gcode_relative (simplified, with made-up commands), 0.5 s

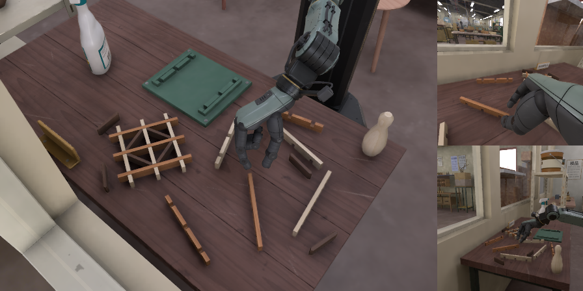R 706 105 67, 42 26 -87, 60 -80 5, 11, tips 20 35 149, 21 77 150, 8 53 86, -14 48 78. Base. Camera 1151 296 777, -50 -33 -80, -52 85 -2

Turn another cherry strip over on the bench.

G91 G1 X-44.8 Y15.4 Z12.9 A-9.8 B11.3 C12.0 S10.3
M100 (index) 0.1 -1.2 0.6
M100 (middle) -0.9 -0.1 2.0
